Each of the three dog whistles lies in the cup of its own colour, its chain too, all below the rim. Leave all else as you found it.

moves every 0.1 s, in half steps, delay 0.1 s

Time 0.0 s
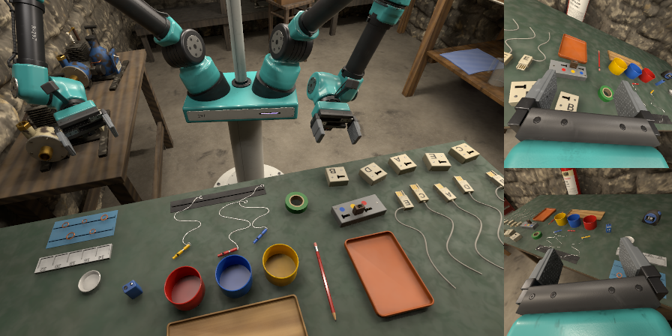C547 R396604372560521423421499439094 L551622384507520402403479488094

hold
L492502496500502503500
L482502489499508506500
L467504482499514508500
L455506476495518511500
L442508468495522514500
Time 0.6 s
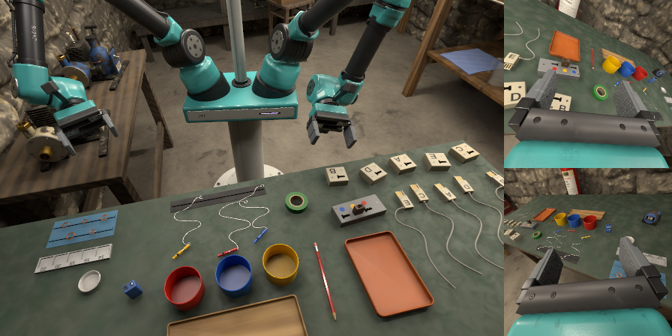C547 R396604372560521423421499439094 L546623381499519402404474496094

L436508463495528516495
L429508460496532518500
L429508460497532517496
L428508459496534515500
L428508459497534512495
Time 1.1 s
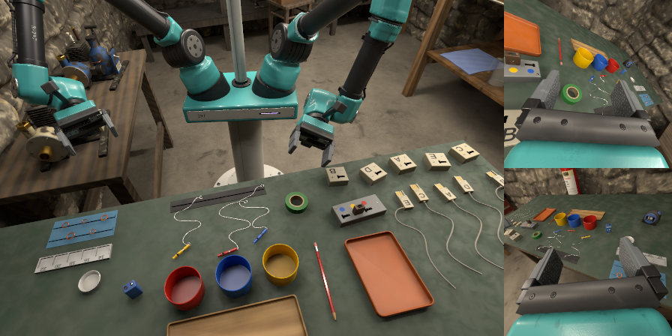C547 R396604372560521423421499439094 L528625370471512405411461522085

L425506458498536511500
L425506458500536510494
L426508460499536506500
L426508460500538503493
L425506458500538500500
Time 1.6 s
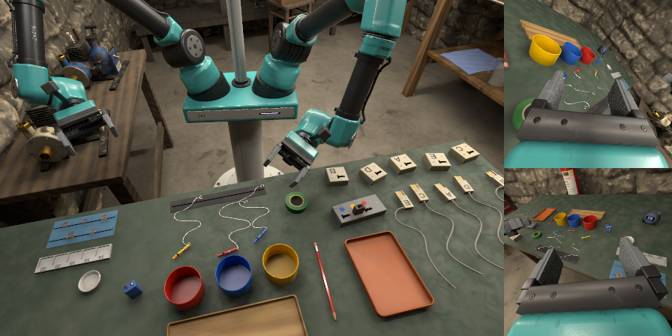C547 R396604372560521422421499439094 L508627358441507420427454550070

L425506458500536497494
L423508459502536493500
L424508461505534489494
L422508461504532485500
L422508461503530480494
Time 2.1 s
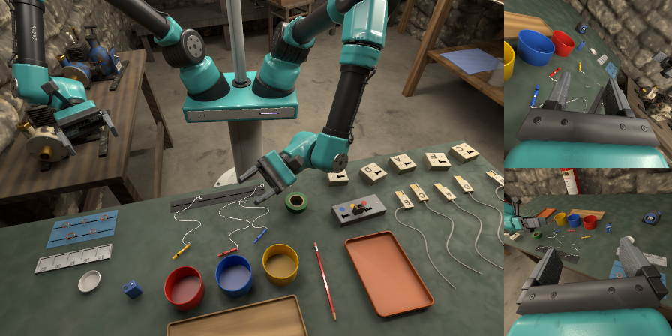C547 R396604372560521422421499439094 L488629347418512444445456571055

L423510462502528476500
L423512462504524472497
L426514463504518468500
L430514465502514466500
L432516468501510464500
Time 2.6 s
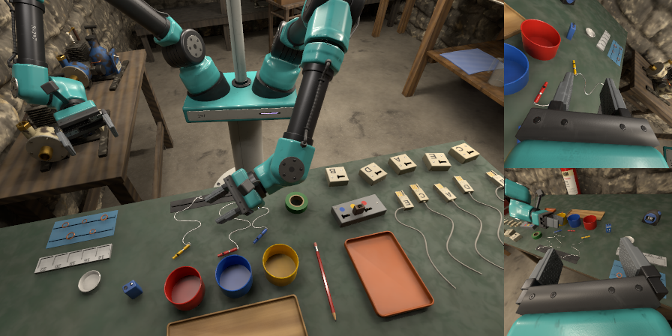C547 R396604372560521422421499439094 L467632336413535464453466581046

L433518470501506464500
L440520472500500463500
L449524475497496462500
L456522480493492463500
L464524484491488464500
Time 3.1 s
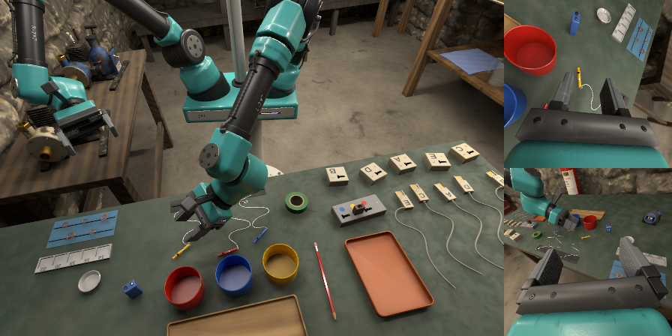C547 R396604372560521423421499439094 L451638327431564466445485582046

L471526487490488470500
L475538489492490476500
L482540493495494484500
L492538499
L501526502
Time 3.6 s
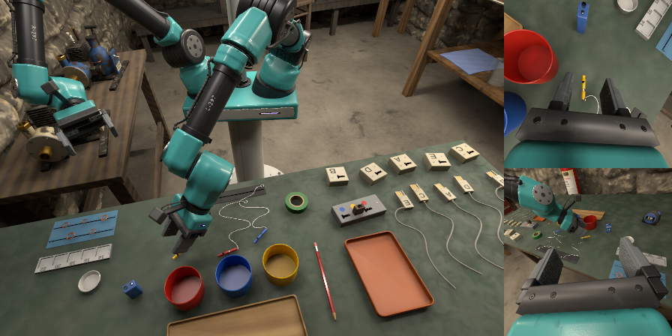C547 R396604372560521423421499439094 L445646323447573458438500578046

L501514502
hold
hold
L501500502500500500494
L501504502
L500508500500498500489
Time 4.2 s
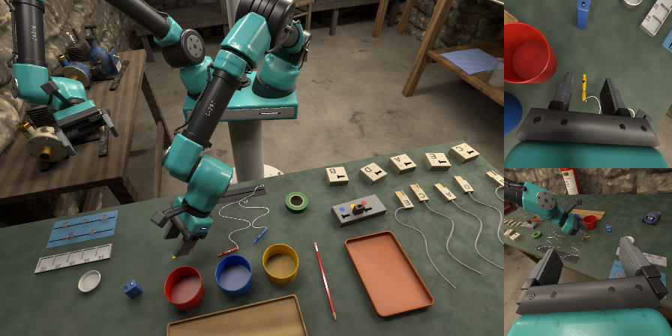C547 R396604372560521423421499439094 L445648324447573458438500578046

L500512500
L500510500500500500495
L502510499
L502510499500500500495
L502512499
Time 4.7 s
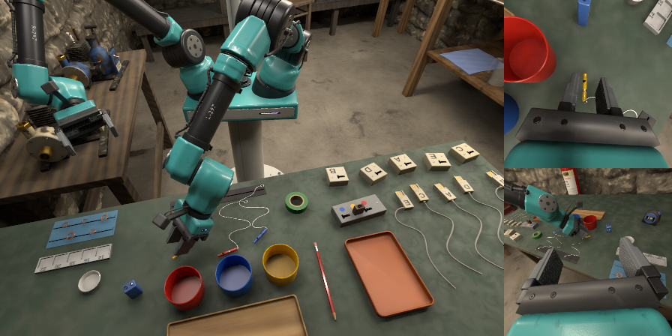C547 R396604372560521423421499439094 L445651324447573457437500578030

L500512500498500501496
L500512500
L500510500
L500510500
L500512500
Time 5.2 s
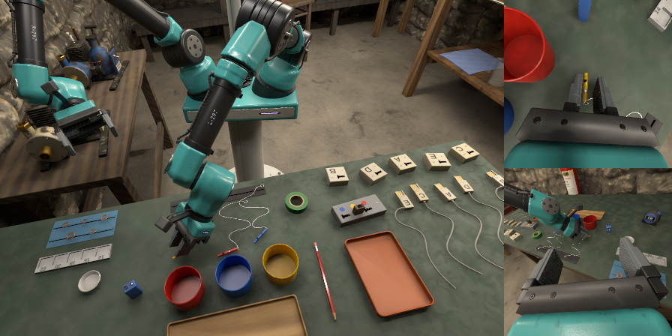C547 R396604372560521423421499439094 L445654324447573457437500578021

L502512499
L500500500
hold
hold
hold
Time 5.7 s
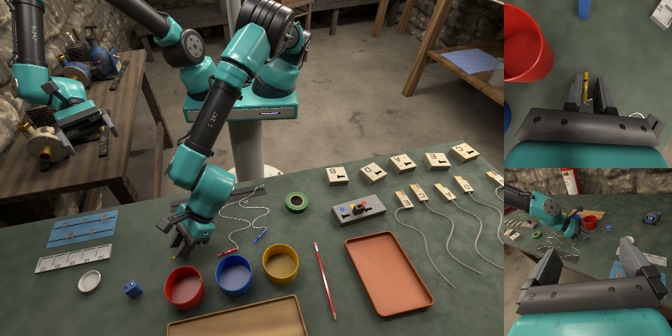C547 R396604372560521423421499439094 L445655324447573457437500578021

hold
hold
L500500500500500500479
hold
hold
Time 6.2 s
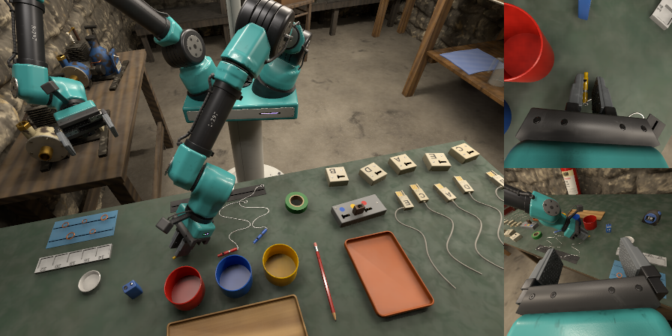C547 R396604372560521423421499439094 L445655324447573457437500578013

hold
hold
L500500500
hold
hold
L501484504
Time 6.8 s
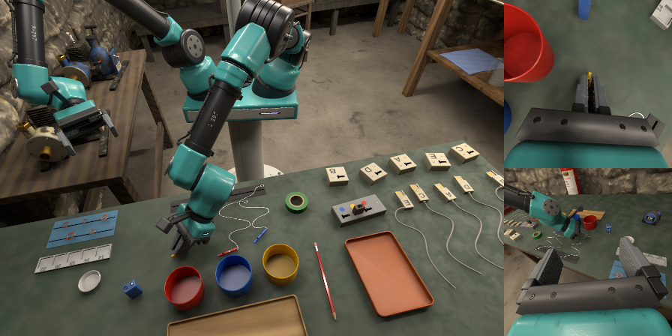C547 R396604372560521423421499439094 L445655324447573457437500578006

L501464512
L503438520502502499500
L502420530502506499500
L502408540502506499500
L503410545502506499500
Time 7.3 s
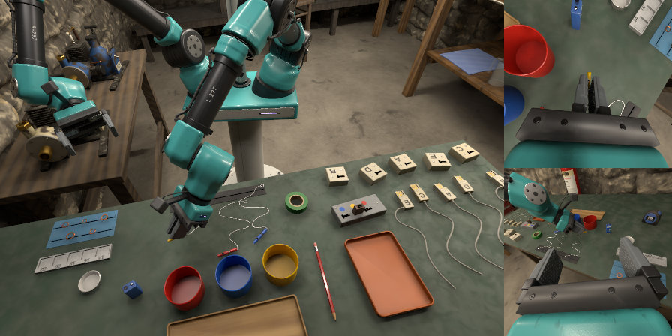C547 R396604372560521423421499439094 L445640329446573459439500579007

L504410549502508499500
L505410554502510499500
L503406555502510499500
L503408555503508498500
L505408554503508498500
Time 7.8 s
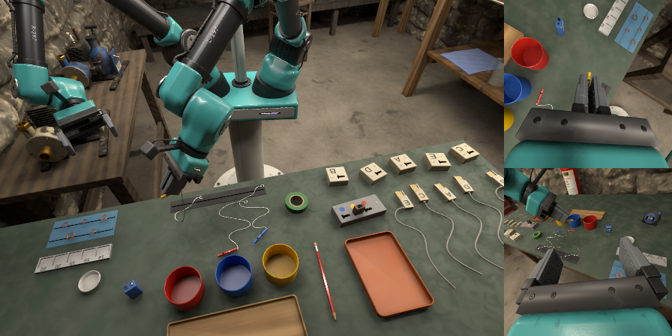C547 R396604372560521423421499439094 L446615343444574463445500584007

L504408549500508497500
L503408542500508497500
L503408538502506499500
L508408524500504500500
L511410509
